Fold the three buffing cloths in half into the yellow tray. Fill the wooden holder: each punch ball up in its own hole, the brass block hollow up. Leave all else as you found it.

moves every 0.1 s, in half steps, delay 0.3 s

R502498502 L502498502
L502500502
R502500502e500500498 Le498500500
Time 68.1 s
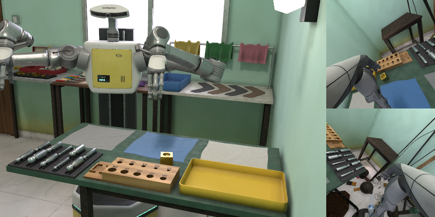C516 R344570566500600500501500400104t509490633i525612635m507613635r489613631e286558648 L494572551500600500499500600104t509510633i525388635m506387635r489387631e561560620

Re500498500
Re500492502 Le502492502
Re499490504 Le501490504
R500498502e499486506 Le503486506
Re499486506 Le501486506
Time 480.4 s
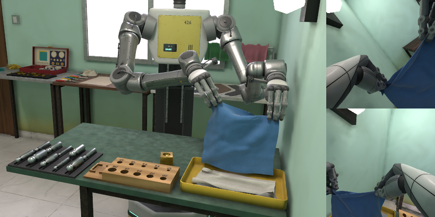C516 R548567504544576451477457413000t517543636i525554636m506554637r489552631e460568596 L592576494490587451518550585000t517459635i526447635m507447636r489449632e609583618

R494518487500500502500t502520493 L492518483t502480493
R492518483t502520493 L491520479t502480493
R491520479498500502500t502520493 L488520472t502480493
R488524472t502520493 L486524468t502480493
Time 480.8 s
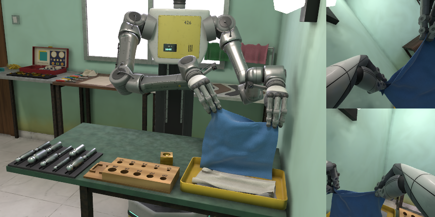C516 R547572503544576452478457412000t517543636i525554636m506554637r489552631e459569596 L591581492490587451518550585000t517459635i526447635m507447636r489449632e607583618

R486530468t502520493 L485528464t502480493
R485532464500498502500t502520493 L485532460t502480493
R485532462t502520493 L486532458t502480493
R485534462t502520493e513488492 L485534460t502480493
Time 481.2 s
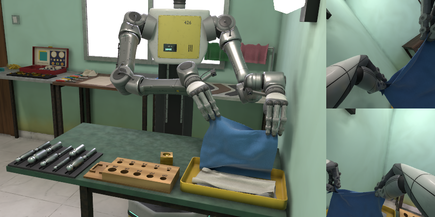C516 R546577497543576451479456413000t517543636i525554636m506554637r489552631e460569596 L589587486489587451518550585000t517459635i526447635m507447636r489449632e604582615

R485536462t502520493e517490492 L485534462t502480493
R485534464498500502500t502520493e521490493 L485534460t502480493
R487534466t502520493e525492493 L487534462t502480493
R488530470t502520493 L487532466t502480493
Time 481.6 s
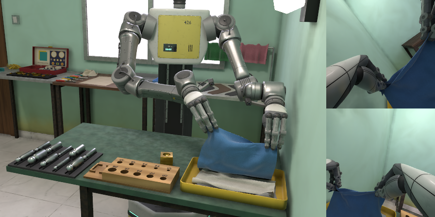C516 R543585489542577452480456412000t517543636i525554636m506554637r489552631e462568595 L587594476489587452518550585000t517459635i526447635m507447636r489449632e600577609

R489528474500500502500t502520493 L487528474t502480493
R493520481t502520493 L491518481t502480493
R493512489t502520493 L495510489t502480493
Rt502520493 Lt502480493
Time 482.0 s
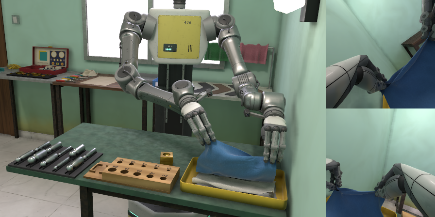C516 R541591482542577451481455413000t517543636i525554636m506554637r489552631e465566594 L585601469489587452518550585000t517459635i526447635m507447636r489449632e595571602

R498498502t502520493 L498498502t502480493
Rt502520493 Lt502480493
Rt502520493 Lt502480493
Rt502520493 Lt502480493
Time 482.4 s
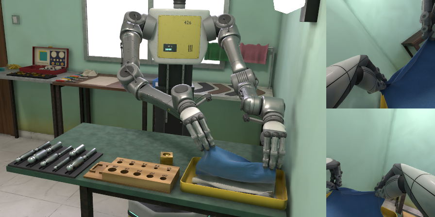C516 R540595479541577452481455413000t517543636i525554636m506554637r489552631e468565594 L583604466490587451518550585000t517459635i526447635m507447636r489449632e593568599

Rt502520493 Lt502480493
Rt502520493 Lt502480493
Rt502520493 Lt502480493
Rt502520493 Lt502480493
R499494506t502520493 L499494506t502480493
R501490510t502520493 L500490512t502480493
R502482516t502520493 L503482519t502480493
R505472525500500498500t502520493 L506472527t502480493
R507464533t502520493 L507464535t502480493
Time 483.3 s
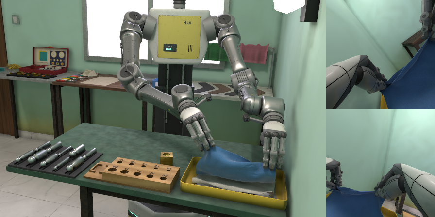C516 R540595479541577451481455413000t517543636i525554636m506554637r489552631e468565594 L583604466490587451518550585000t517459635i526447635m507447636r489449632e593568599

R509458540500500498500t502520493 L508456542t502480493
R510452542t502520493 L510452546t502480493
R512450544500500498500t502520493e484496498 L511450548t502480493
R512450544t502520493e486494496 L513450548t502480493
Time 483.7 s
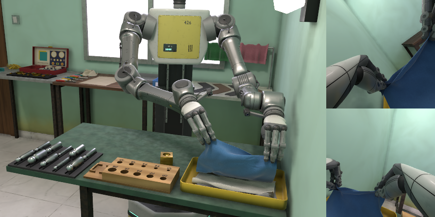C516 R541590483542577452481455413000t517543636i525554636m506554637r489552631e465567595 L585599470490587451518550585000t517459635i526447635m507447636r489449632e596573604

R512450542500500498500t502520493e490496497 L513450548t502480493
R511450540t502520493e494498497 L511450548t502480493
R509452538500502498500t502520493e497496495 L511452548t502480493e516512518
R509456536t502520493 L512456546t502480493
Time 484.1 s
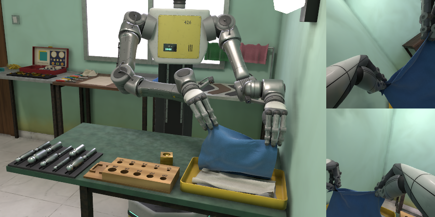C516 R544580492542576451480456413000t517543636i525554636m506554637r489552631e461567595 L588590480490586451518550585000t517459635i526447635m507447636r489449632e601578611

R509462534500500498500t502520493 L510460542t502480493
R508468529502500498500t502520493 L509466538t502480493
R505474523t502520493 L506472531t502480493
R503480519500500498500t502520493 L504478527t502480493
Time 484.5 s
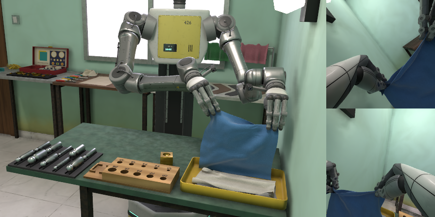C516 R546571499543576451478456413000t517543636i525554636m506554637r489552631e459567595 L590580489490586451518550585000t517459635i526447635m507447636r489449632e605582616

R502486514t502520493 L505486521t502480493
R500492512500500498500t502520493 L504490517t502480493
R499494508500502498500t502520493 L501494510t502480493
Rt502520493 L499496508t502480493
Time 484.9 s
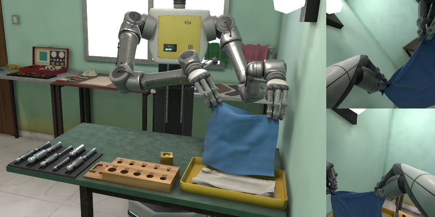C516 R548566504544576452478457413000t517543636i525554636m506554637r489552631e460567595 L592575495490587451518550585000t517459635i526447635m507447636r489449632e608583619

Rt502520493 Lt502480493
Rt502520493 Lt502480493
Rt502520493 Lt502480493
Rt502520493 Lt502480493
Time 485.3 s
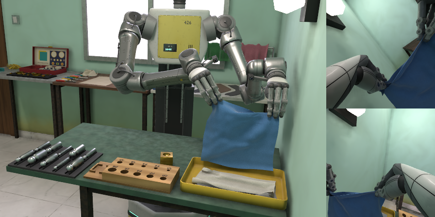C516 R548565505544575451477457413000t517543636i525554636m506554637r489552631e460567595 L593574498490587451518550585000t517459635i526447635m507447636r489449632e609584620

Rt502520493 Lt502480493
Rt502520493 Lt502480493
Rt502520493 Lt502480493
Rt502520493 Lt502480493
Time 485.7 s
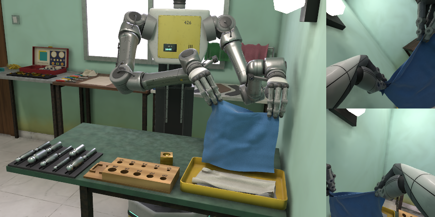C516 R548565505544575451477457413000t517543636i525554636m506554637r489552631e460567595 L593574498490587451518550585000t517459635i526447635m507447636r489449632e609584620

Rt502520493 Lt502480493
Rt502520493 Lt502480493
Rt502520493 Lt502480493
Rt502520493 Lt502480493
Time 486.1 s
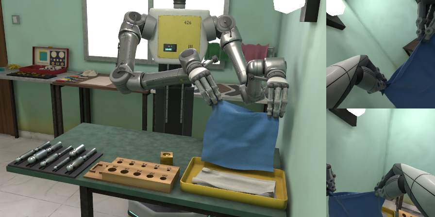C516 R548565505544575451477457413000t517543636i525554636m506554637r489552631e460567595 L593574498490587451518550585000t517459635i526447635m507447636r489449632e609584620

Rt502520493 Lt502480493
Rt502520493 Lt502480493
Rt502520493 Lt502480493
Rt502520493 Lt502480493
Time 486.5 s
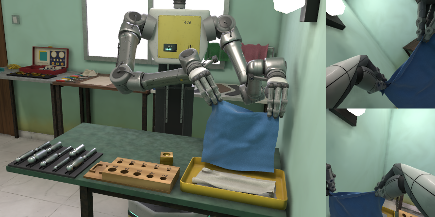C516 R548565505544575451477457413000t517543636i525554636m506554637r489552631e460567595 L593574498490587451518550585000t517459635i526447635m507447636r489449632e609584620

Rt502520493 Lt502480493
Rt502520493 Lt502480493
Rt502520493 Lt502480493
Rt502520493 Lt502480493
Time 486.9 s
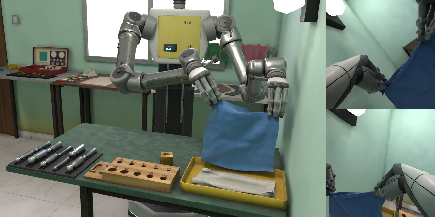C516 R548565505544575451477457413000t517543636i525554636m506554637r489552631e460567595 L593574498490587451518550585000t517459635i526447635m507447636r489449632e609584620

Rt502520493 Lt502480493
Rt502520493 Lt502480493
Rt502520493 Lt502480493
R497498504t502520493 L498498502t502480493
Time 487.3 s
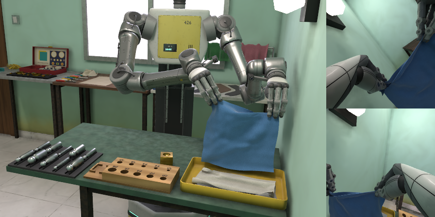C516 R548565505544575451477457413000t517543636i525554636m506554637r489552631e460567595 L593574498490587451518550585000t517459635i526447635m507447636r489449632e609584620

R497504504t502520493 L498502502t502480493
R498508502t502520493 L498506502t502480493
R498510502500498502500t502520493 L498510500t502480493
R498510500t502520493 L497510495t502480493
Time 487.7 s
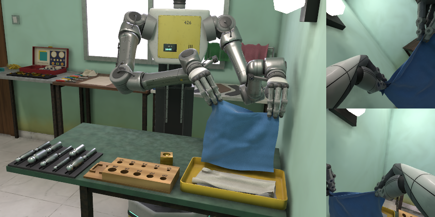C516 R548565505544575451477457413000t517543636i525554636m506554637r489552631e460567595 L593574498490587451518550585000t517459635i526447635m507447636r489449632e609584620

R495508493t502520493 L493508489t502480493
R494506487t502520493 L491504481t502480493
R492506483t502520493 L489504476t502480493
R491508481500500502500t502520493e497488492 L490506472t502480493
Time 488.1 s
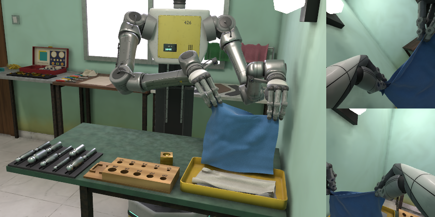C516 R548567505544576452478457412000t517543636i525554636m506554637r489552631e460568596 L593576497490587451518550585000t517459635i526447635m507447636r489449632e609584620

R489510478t502520493 L488512470t502480493
R489514476498500502500t502520493 L488516468t502480493
R489520474t502520493 L486522468t502480493
R490524472498498502500t502520493 L486526468t502480493
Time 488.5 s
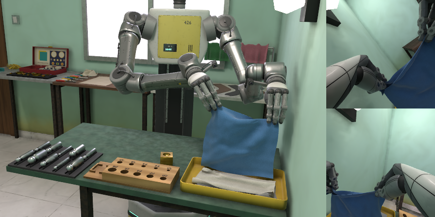C516 R547569501543576452478457412000t517543636i525554636m506554637r489552631e460567595 L591578492490587451518550585000t517459635i526447635m507447636r489449632e607583617

R488530470t502520493 L487530466t502480493
R488534470t502520493 L487534464t502480493
R488536470500500500500t502520493 L485536462t502480493
R486536468t502520493 L485538462t502480493
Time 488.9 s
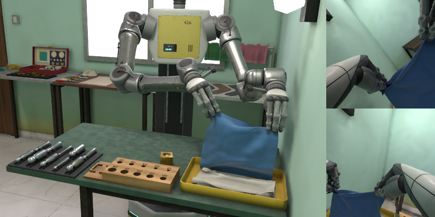C516 R545574496542576451479456413000t517543636i525554636m506554637r489552631e460566595 L589583485489587451518550585000t517459635i526447635m507447636r489449632e604580613

R487536466500500502500t502520493 L485538462t502480493
R487538464t502520493e519488493 L487538462t502480493
R487538466t502520493 L487536462t502480493
R484536468498500502500t502520493 L487534464t502480493
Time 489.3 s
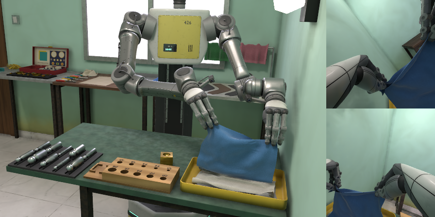C516 R543582489542577452480456413000t517543636i525554636m506554637r489552631e462567595 L587591476489587451518550585000t517459635i526447635m507447636r489449632e599576608

R488528472t502520493 L488530470t502480493
R491522479t502520493 L489524478t502480493
R492516485t502520493 L494516487t502480493
R495510493500500502500t502520493 L497508494t502480493
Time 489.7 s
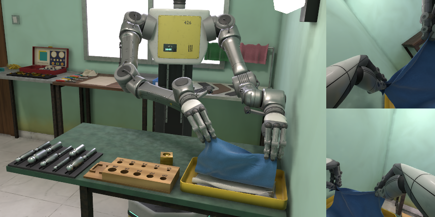C516 R541590481541577452481455413000t517543636i525554636m506554637r489552631e466565594 L584599468489587451518550585000t517459635i526447635m507447636r489449632e595570601

R496502499t502520493 Lt502480493
R498498502t502520493 L498496502t502480493
Rt502520493 Lt502480493
Rt502520493 Lt502480493
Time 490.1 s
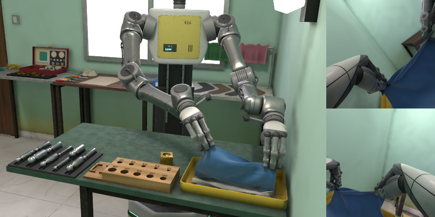C516 R539594477541577451481455413000t517543636i525554636m506554637r489552631e469564593 L583604464490587451518550585000t517459635i526447635m507447636r489449632e592565597

Rt502520493 L497498506t502480493
Rt502520493 Lt502480493
Rt502520493 Lt502480493
R497496504t502520493 Lt502480493
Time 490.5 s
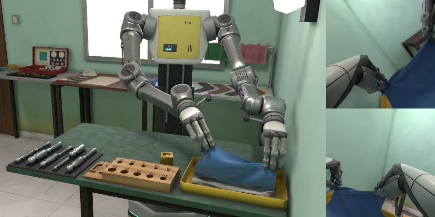C516 R539594476540577451481455413000t517543636i525554636m506554637r489552631e470564593 L583604463490587451518550585000t517459635i526447635m507447636r489449632e592564596

Rt502520493 Lt502480493
R497496504t502520493 Lt502480493
Rt502520493 Lt502480493
Rt502520493 Lt502480493
Rt502520493 Lt502480493
R499500504t502520493 L497500504t502480493
R499506506t502520493 L497504506t502480493
R501514508500498500500t502520493 L499512508t502480493
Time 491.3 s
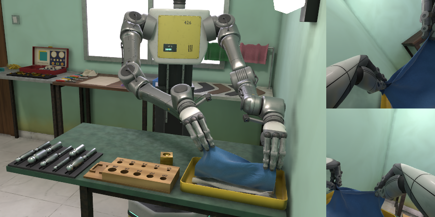C516 R539594477540577451481455413000t517543636i525554636m506554637r489552631e469564593 L583604463490587451518550585000t517459635i526447635m507447636r489449632e591565597

R500520512500498502500t502520493 L501518510t502480493
R502526516500498502500t502520493 L500522512t502480493
R503530519499498504500t502520493 L500524516t502480493
R505532523501496504500t502520493 L501524518t502480493
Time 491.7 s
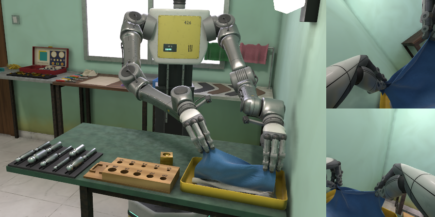C516 R540597477541578452482455413000t517543636i525554636m506554637r489552631e470565594 L583606464490587451518550585000t517459635i526447635m507447636r489449632e591565597

R506534529503496505500t502520493 L503522521498500502500t502480493
R508532531503496505500t502520493 L503522525t502480493
R510530532503496505500t502520493e501510508 L505520525496500501500t502480493
R509528534503496505500t502520493e497510508 L503516525t502480493
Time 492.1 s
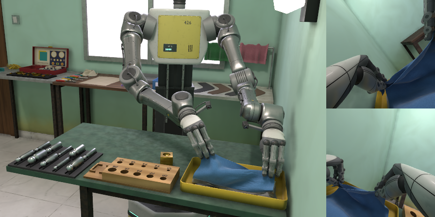C516 R541603481539579453485455412000t517543636i525554636m506554637r489552631e470568596 L584611466490587451518550585000t517459635i526447635m507447636r489449632e592567598

R507528535503496505500t502520493e497512510 L505516525t502480493
R509526538t502520493e498514512 L502516527498500500500t502480493
R509524538502496502500t502520493e498514514 L504514527t502480493
R509522538501494504500t502520493 L504514527t502480493
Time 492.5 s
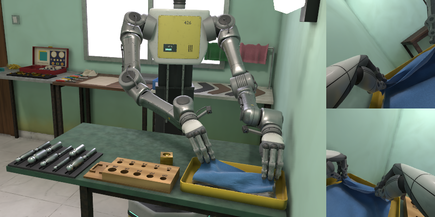C516 R542609486538581455488456411000t517543636i525554636m506554637r489552631e469571598 L585616470489585449517552584000t517459635i526447635m507447636r489449632e593572603

R509518536501494504500t502520493 L505510525t502480493
R508516531501496504500t502520493 L503508521t502480493
R506510527t502520493 L503506519t502480493
R505506523500498502500t502520493 L502502514t502480493
